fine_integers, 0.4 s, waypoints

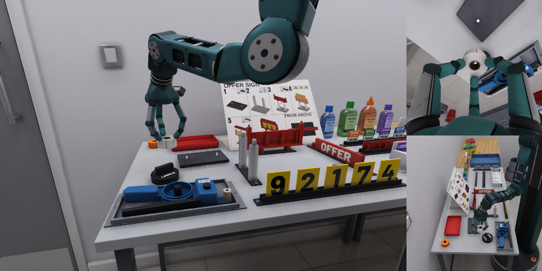R 459 37 123, 0 0 -100, -97 26 0, 41, tips 0 -28 152, 28 16 153, -22 13 152. Base. Camera -36 326 273, 72 -64 -27, -67 -74 -3
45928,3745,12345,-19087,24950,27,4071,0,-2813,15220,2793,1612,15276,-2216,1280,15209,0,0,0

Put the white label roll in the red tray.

45891,3731,12363,-19084,24945,19,2584,0,-1153,14552,526,274,14212,-177,130,14103,4145,-462,-2319
